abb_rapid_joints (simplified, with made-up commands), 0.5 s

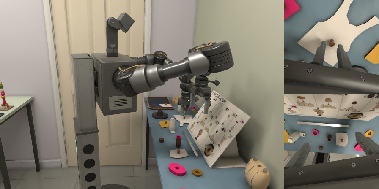R joints 118 42 -103 124 -84 21 170, 441 -275 235, 0 0 -100, 0 -100 0, 110. L joints 95 1 -116 71 -67 13 -100, 581 60 47, 0 0 -100, -99 -14 0, 27. Torso joints 709. Base. Camera -211 -1133 627, 34 89 -30, 93 -36 2
T_ROB_R: MoveAbsJ [118.2,42.1,-103.0,123.8,-83.7,20.6,170.4], v10, fine, tool0;
T_ROB_R: g_MoveTo 110.0;
T_ROB_L: MoveAbsJ [95.0,1.3,-116.0,71.3,-66.8,12.7,-100.4], v10, fine, tool0;
T_ROB_L: g_MoveTo 27.3;
Set_torso [708.6];
Set_base [0.0,0.0,0.0];

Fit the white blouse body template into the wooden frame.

T_ROB_L: MoveAbsJ [92.4,0.7,-117.2,69.4,-65.1,11.5,-101.2], v60, fine, tool0;
T_ROB_L: g_MoveTo 24.0;
